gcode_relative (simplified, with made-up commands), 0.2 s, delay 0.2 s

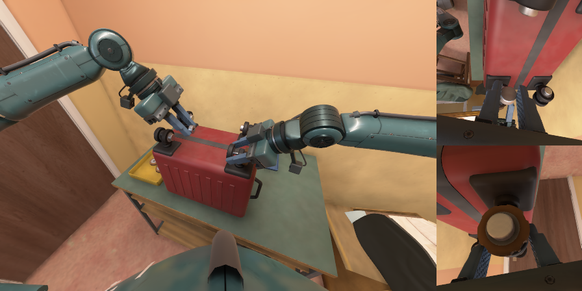R 414 -32 309, 35 67 -65, -93 30 -18, 48. L 441 95 371, 8 -53 -84, 92 -29 27, 21. Base. Head 2 41. Camera 114 3 590, 76 3 -65, 3 -100 0

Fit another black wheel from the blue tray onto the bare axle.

T1 G91 G1 X0.1 Y-0.6 Z-0.5 A0.0 B0.0 C0.0 S38.6
T2 G91 G1 X0.0 Y0.0 Z0.0 A0.0 B0.0 C0.0 S0.4
